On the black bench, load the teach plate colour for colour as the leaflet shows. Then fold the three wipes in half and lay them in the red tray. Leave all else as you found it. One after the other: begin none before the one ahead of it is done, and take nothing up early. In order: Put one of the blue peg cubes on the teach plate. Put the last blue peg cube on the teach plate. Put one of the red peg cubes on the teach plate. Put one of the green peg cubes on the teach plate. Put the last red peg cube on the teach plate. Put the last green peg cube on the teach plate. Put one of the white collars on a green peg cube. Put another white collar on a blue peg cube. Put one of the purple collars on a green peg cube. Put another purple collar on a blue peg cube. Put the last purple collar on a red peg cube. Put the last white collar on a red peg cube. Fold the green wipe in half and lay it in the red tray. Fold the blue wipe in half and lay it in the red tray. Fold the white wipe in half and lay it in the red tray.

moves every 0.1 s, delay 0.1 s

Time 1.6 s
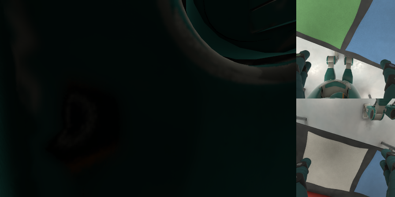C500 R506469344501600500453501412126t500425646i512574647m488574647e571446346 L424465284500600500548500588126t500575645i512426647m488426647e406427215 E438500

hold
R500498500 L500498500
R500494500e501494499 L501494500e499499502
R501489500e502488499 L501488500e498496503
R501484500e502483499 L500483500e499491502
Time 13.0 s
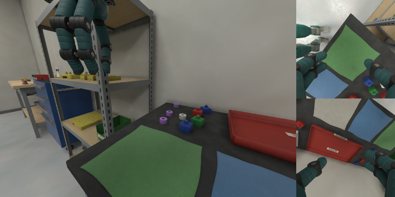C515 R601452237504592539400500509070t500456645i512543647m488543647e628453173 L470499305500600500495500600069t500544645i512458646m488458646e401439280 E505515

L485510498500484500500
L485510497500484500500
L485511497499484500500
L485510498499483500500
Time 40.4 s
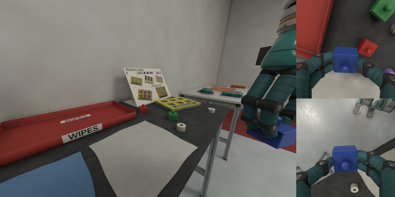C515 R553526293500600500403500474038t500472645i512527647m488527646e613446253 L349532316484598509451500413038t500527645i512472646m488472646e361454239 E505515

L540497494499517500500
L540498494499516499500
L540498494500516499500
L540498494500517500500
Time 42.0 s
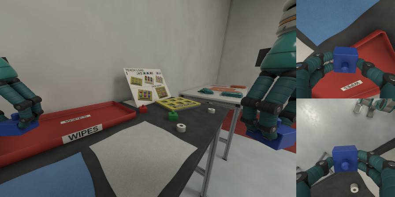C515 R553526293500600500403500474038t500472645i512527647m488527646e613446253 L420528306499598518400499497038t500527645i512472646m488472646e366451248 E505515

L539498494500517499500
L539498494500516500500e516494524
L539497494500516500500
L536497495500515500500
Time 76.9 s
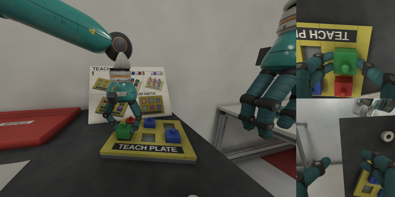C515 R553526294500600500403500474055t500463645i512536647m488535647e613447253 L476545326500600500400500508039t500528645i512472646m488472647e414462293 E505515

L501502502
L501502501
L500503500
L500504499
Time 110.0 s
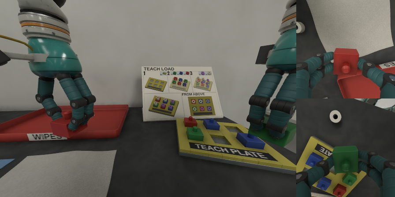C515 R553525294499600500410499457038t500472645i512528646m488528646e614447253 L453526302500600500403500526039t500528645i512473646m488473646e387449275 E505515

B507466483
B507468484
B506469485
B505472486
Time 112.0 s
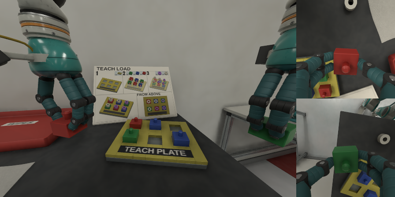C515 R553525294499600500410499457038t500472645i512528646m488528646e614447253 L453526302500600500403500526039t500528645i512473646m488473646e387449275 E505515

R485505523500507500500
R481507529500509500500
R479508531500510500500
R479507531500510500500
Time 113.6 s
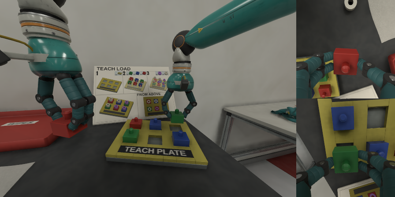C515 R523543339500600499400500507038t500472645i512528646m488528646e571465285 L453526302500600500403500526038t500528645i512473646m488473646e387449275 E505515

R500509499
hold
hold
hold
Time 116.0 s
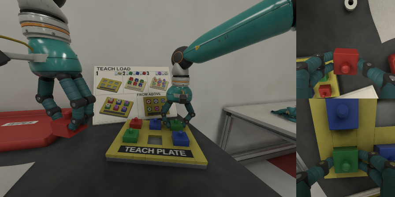C515 R524551340500600500400500507040t500471645i512529646m488529646e570470285 L453526302500600500403500526038t500528645i512473646m488473646e387449275 E505515

Rt500496500i500504500m500504500
Rt500494500i500505500m500505500
hold
hold
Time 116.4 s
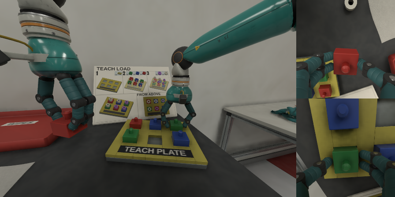C515 R524552340500600500400500507051t500466645i512534646m488534646e570470285 L453526302500600500403500526038t500528645i512473646m488473646e387449275 E505515

hold
Rt500499501
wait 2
R500492500 L506501502500499500500
R500482500 L513502505
R500472500 L521504509500498500500
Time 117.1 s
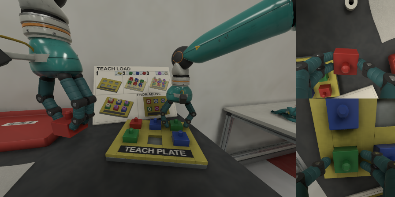C515 R524550340500600500400500507055t500463646i512535646m488535646e571469285 L454526302500600500403500525038t500528645i512473646m488473646e388449276 E505515

R501467498 L526505511500497500500
R502464496 L529505512500497500500
R505467491 L529505512501497500500
R511477481500496500500e520478490 L528506511501497500500
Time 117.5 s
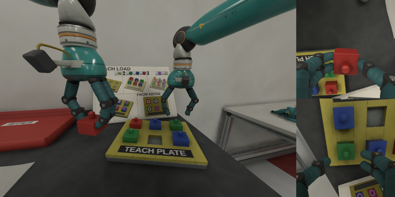C515 R524536339500600500400500507054t500463646i512535646m488535646e573461284 L465528307500600499402500522038t500528645i512473646m488473646e398450283 E505515

R517486473500493500500 L528506511500497500500
R519493469500492500500 L529505512500497500500
R520496468500493500500 L529505512501497500500
R520496469499493500500 L529505512501497500500
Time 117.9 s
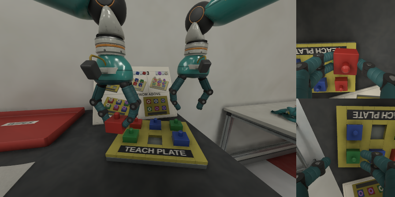C515 R530529330500600501400500501055t500463646i512535646m488535646e584453278 L476530311499600499402500518038t500528645i512473646m488473646e410453290 E505515

R519496469499493500500 L528505512500498499500
R519497468500493500500 L528505512500498499500
R520497468500493499500 L528506512501497500500e530504506
R520497468499494499500 L528509511501497500500
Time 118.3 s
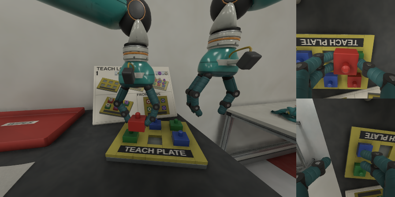C515 R538528316500600501401500490055t500463646i512535646m488535646e597450270 L489533317500600499401500514038t500528645i512473646m488473646e423456294 E505515

R519497469499494500500 L525513510501497500500
R518497472499494500500 L516518506
R516497475500494500500 L507521503
R512498480500496500500 L502519501
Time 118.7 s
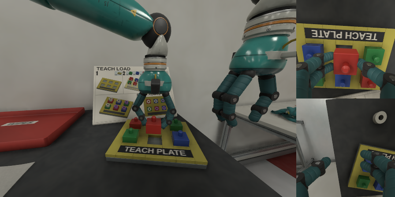C515 R548526301500600500402500479055t500463646i512535646m488535646e608448260 L500539322499600500400499509038t500528645i512473646m488473646e434460296 E505515

R508499485499497500500 L500513500
R504500493 L500507500
R501500498
hold
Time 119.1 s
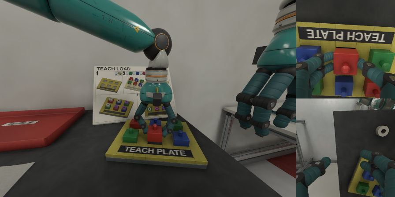C515 R552526294500600500403500474055t500463646i512535646m488535646e613447254 L501545322500600500400500509038t500528645i512473646m488473646e435464297 E505515

hold
L499500500
L499502501
L500503501
L500503500
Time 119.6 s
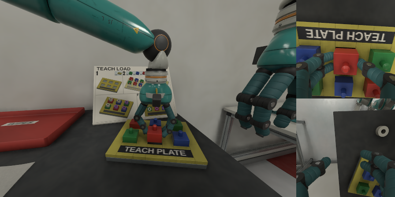C515 R552525294500600500403500474055t500463646i512535646m488535646e613447254 L501546322500600500400500509038t500528645i512473646m488473646e435464297 E505515

L500502500
L500503500
L500504500
L500504500
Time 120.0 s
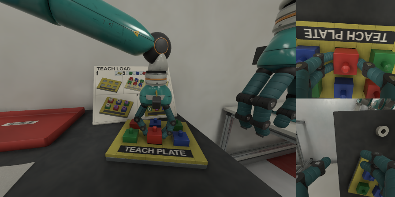C515 R552525294500600500403500474055t500463646i512535646m488535646e613447254 L501547322500600500400500509038t500528645i512473646m488473646e435465297 E505515

L500504500
L500504500
L500503500
L500502500
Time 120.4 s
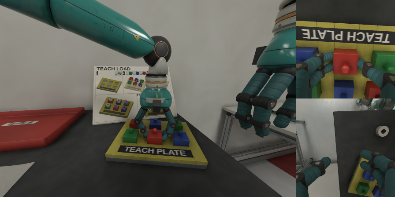C515 R552525294500600500403500474055t500463646i512535646m488535646e613447254 L501549322500600500400500509038t500528645i512473646m488473646e436466297 E505515

hold
hold
hold
L500500500t500490497i500508498m500508498
Lt500499500i500501500m500501500
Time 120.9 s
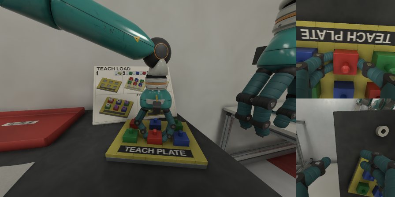C515 R552525294500600500403500474055t500463646i512535646m488535646e613447254 L501549322500600500400500509038t500528645i512473646m488473646e436466297 E505515

Lt500501500i500499500m500499500
Lt500502500i500497500m500497500
Lt500503500i500496500m500496500
Lt500506500i500494500m500495500
Li500496500
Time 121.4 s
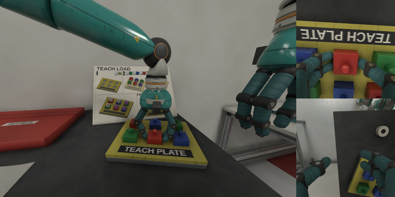C515 R552525294500600500403500474055t500463646i512535646m488535646e613447254 L501550322500600500400500509045t500531645i512469646m488469647e436466297 E505515

Lm500497500
hold
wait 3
L500492500
L500482500
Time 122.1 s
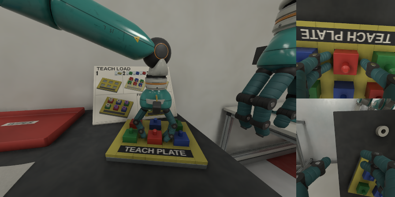C515 R552525294500600500403500474055t500463646i512535646m488535646e613447254 L501550322500600500400500509054t500536645i512466646m488465646e436466297 E505515

L499471500
L497465499
L489467496499503500500
L480474492499505500500
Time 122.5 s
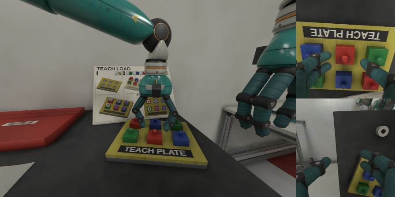C515 R552525294500600500403500474055t500463646i512535646m488535646e613447254 L500538322500600501400500509054t500536645i512466646m488465646e434460296 E505515

L470486488500507500500
R500500500 L464495486500509500500
L462500486499510500500
L462500486499510500500
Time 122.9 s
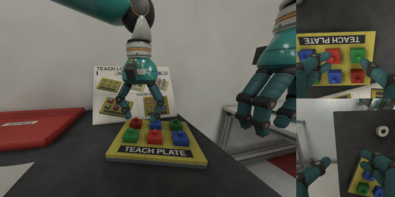C515 R552526294500600500403500474055t500463646i512535646m488535646e613447254 L488531317500600501402500520054t500536645i512466646m488465646e420454293 E505515

L463500485499510500500
L463500485500509500500
L463500485500509500500
L463500486499509500500e467495481
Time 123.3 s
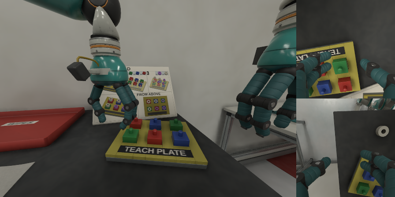C515 R552526294500600500403500474055t500463646i512535646m488535646e613447254 L472531311501600500406500534054t500536645i512466646m488465646e404453287 E505515

L466499487499509500500
L470499488500508501500
L477500491500506501500
L483500493499504500500
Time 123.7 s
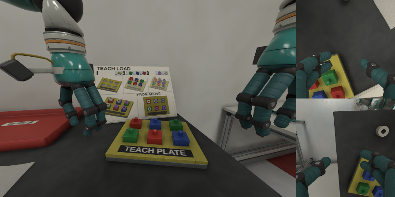C515 R552525294500600500403500474055t500463646i512535646m488535646e613447254 L457530305500600500411500546054t500536645i512466646m488465646e390452279 E505515

L491500497499502500500
hold
hold
L501500500
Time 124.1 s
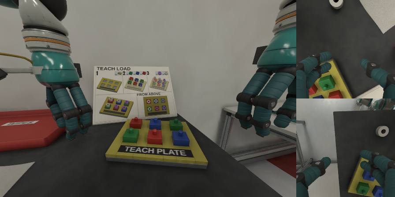C515 R552525294500600500403500474055t500463646i512535646m488535646e613447254 L452530303500600500413500550054t500536645i512466646m488465646e386452276 E505515

B499500501
B495499511
B487498528
B479496544
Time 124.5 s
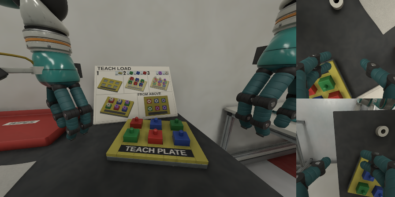C515 R552525294500600500403500474055t500463646i512535646m488535646e612447255 L452531303500600499413500550054t500536645i512466646m488465646e386452274 E505515

B474495553
B474495554
B479496545
B487497529
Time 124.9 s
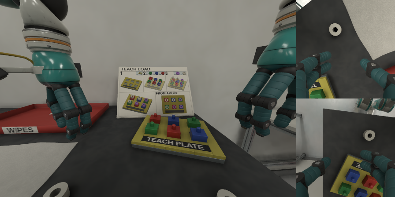C515 R552525294500600500403500474055t500463646i512535646m488535646e613447255 L452530303500600500413500550054t500536645i512466646m488465646e386452276 E505515

hold
hold
hold
hold
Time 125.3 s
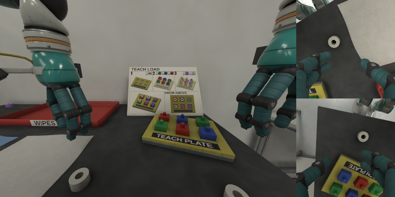C515 R552525294500600500403500474055t500463646i512535646m488535646e613447255 L452531303500600500413500550054t500536645i512466646m488465646e386452276 E505515

hold
hold
hold
R497505499500499500500t500502500i500499501m500499501 L501504499500501500500t500499500i500501500m500502500
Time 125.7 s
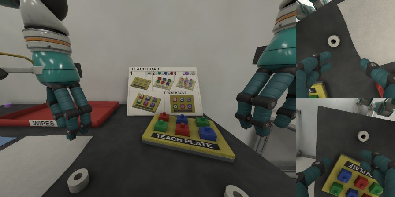C515 R552525294500600500403500474055t500463646i512535646m488535646e613447255 L452530303500600500413500550054t500536645i512466646m488465646e386452276 E505515

R494511496500497500500t500503499i500499500m500499500 L502508496500502500500t500498500
R490517493500495500500t500509498i500493499m500494499 L504512493500504500500t500491499i500506500m500506499
R488521492500494500500t500502500i500498500m500498500 L505514492500505500500t500497500i500502500m500502500
R487523491500494500500t500509498i500493499m500493499 L505516492500505500500t500490498i500508499m500508499
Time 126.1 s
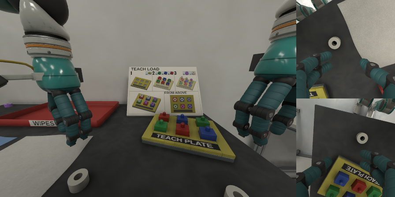C515 R550529293500600500404500471051t500466645i512534646m488534646e612449257 L453533302500600500414500552051t500535645i512466646m488467646e387453277 E505515

R487523491500494500500t500498501i500500501m500500501 L505517492500505500500t500502501i500500501m500499501
R487523491500494500500 L505517491500505500500t500503501
R487523492501494500500 L504516491500504500500i500497501
R488522492500494500500i500501500 L504515492500504500500
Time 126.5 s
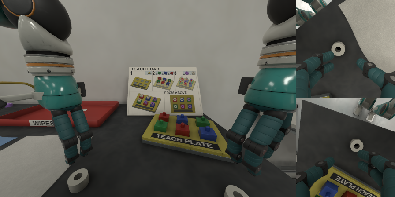C515 R544539289500600499407500462042t500470645i512530646m488530646e608454262 L455540298500600499419500558041t500529645i512471646m488471646e389457279 E505515

R489519493500495500500 L504513493500504500500
R491515494500497500500 L503511494500503500500
R494510495500498500500e494503506 L503507496500502500500
R497505498 L502503498
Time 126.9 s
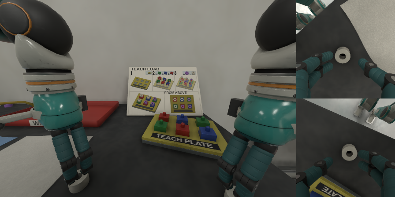C515 R539548285500600500411500455046t500468646i512531647m488531647e605459267 L457547295500600499423500563047t500532646i512469647m488469647e390460281 E505515

R499501499500499501500
R500500500
R500500500500500500500
hold
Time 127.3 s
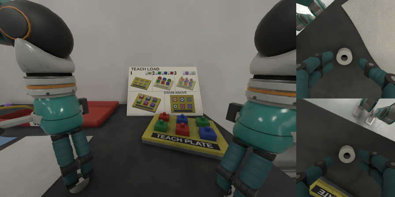C515 R538550285500600500412499453046t500468646i512531647m488531647e604459268 L458548294500600500423500564047t500532646i512469647m488469647e391461282 E505515

L499501501
R500502500 L500503501
R500505500 L500506500
R500509501 L500509500
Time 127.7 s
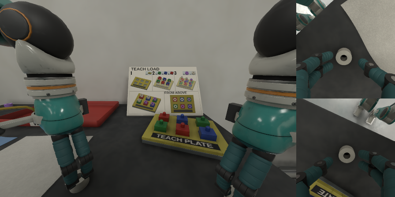C515 R538550285500600500412500453046t500468646i512531647m488531647e604459268 L458548295500600500423500564047t500532646i512469647m488469647e391461282 E505515

R499511501 L500511500501501499500
R499511500 L501511500e503503502
R499510500 L501510500
R500508500 L501508501
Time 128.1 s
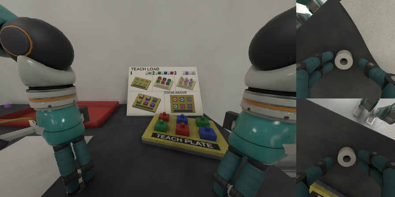C515 R538554285500600500412500453046t500468646i512531647m488531647e603462269 L458553294501600500424500565047t500532646i512469647m488469647e391463283 E505515

R500506500500500499500 L500506500
hold
hold
R500500500 L500500500
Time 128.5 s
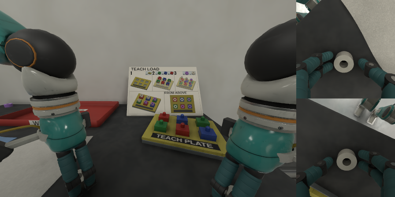C515 R538557285501600500412501453046t500468646i512531647m488531647e602463270 L458555295500600500424500565047t500532646i512469647m488469647e392464283 E505515

hold
Rt500504500i500496500m500495500 Lt500495500i500505500m500505500
Rt500505500i500495500 Li500506500m500506500
Rt500505500i500495500m500495500 Lt500495500i500506500m500506500
Rt500505500i500495500m500495500 Lt500494500i500506500m500506500
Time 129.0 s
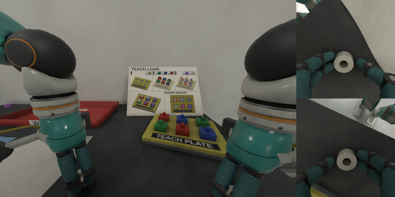C515 R538557285501600500412501453041t500470646i512529647m488528647e602464270 L458555295501600500424500565040t500529646i512472647m488472647e392464283 E505515

Rt500505500i500495500m500495500 Lt500495500i500506500m500506500
Rt500505500i500495500m500495500 Lt500494500i500506500m500506500
Rt500505500i500495500m500495500 Lt500499500i500501500m500502500
Rt500503499i500498499m500497499 Lt500493497i500505498m500506498
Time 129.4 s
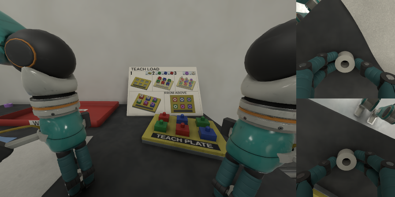C515 R538557285501600500412501453030t500476646i512523647m488523647e602464270 L458555295501600500424500565030t500524646i512478647m488477648e392464283 E505515

Rt500510497i500493498m500493498 Lt500486495i500510496m500511496
Rt500516494i500488496m500488496 Lt500481493i500514495m500514495
Rt500518493i500487496m500487496
Rt500518493i500485495m500486495 Lm500514495
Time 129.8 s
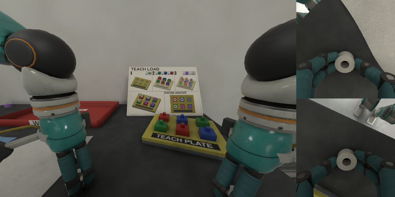C515 R538557285501600500412501453027t500478645i512523647m488522647e602463270 L458555295501600500424500565027t500523645i512479646m488478647e392464283 E505515

Rt500517494
hold
hold
R500492500 L500498500
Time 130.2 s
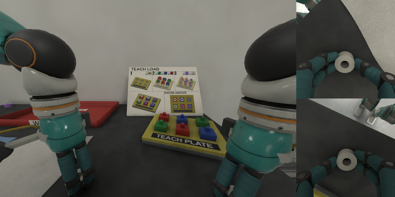C515 R538557285501600500412501453027t500478645i512523646m488521646e602463270 L458555295501600500424500565027t500523645i512479646m488478647e392464283 E505515

R500483500 L500495500
R500473500 L500491500
R500466499e504477491 L500490500
R500462500e504475490 L500489500
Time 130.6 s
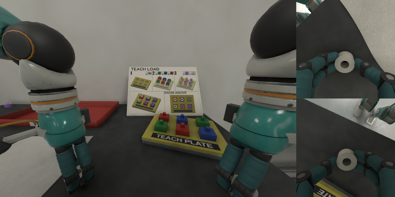C515 R538548285501600500412501453027t500478645i512523646m488521646e603460268 L458553295501600501424500565027t500523645i512479646m488478647e391463283 E505515

R500465502500500500500e502479491 L500489500
R499472510500503500500 L500489499
R499479521500507500500 L500488500
R498489529499510501500 L500489501
